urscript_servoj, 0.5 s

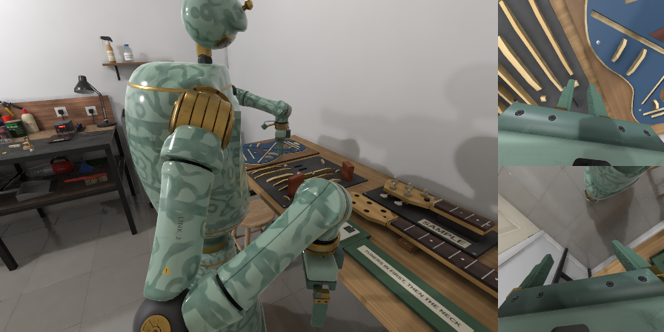R joints -16 39 18 142 155 165 138, 242 -361 86, -1 1 -100, 18 98 0, 110. L joints 44 81 -58 117 103 -92 44, 352 406 80, 0 0 -100, 33 94 0, 25. Torso joints 382. Base. Camera 101 -662 511, 7 90 -42, 99 -10 -4
servoj([-0.2806, 0.6798, 0.3151, 2.4760, 2.6985, 2.8803, 2.4132]) # right
rq_move(0) # right
servoj([0.7689, 1.4148, -1.0068, 2.0482, 1.7921, -1.6135, 0.7700]) # left
rq_move(197) # left
set_torso([0.382])
set_base([0.000, 0.000, 0.0000])

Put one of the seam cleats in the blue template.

servoj([-0.2815, 0.6766, 0.3143, 2.4749, 2.6970, 2.8777, 2.4124]) # right
servoj([0.9518, 1.0874, -1.1243, 1.9721, 1.7888, -1.8305, 1.2420]) # left
set_torso([0.383])
set_base([0.000, 0.000, 0.0002])
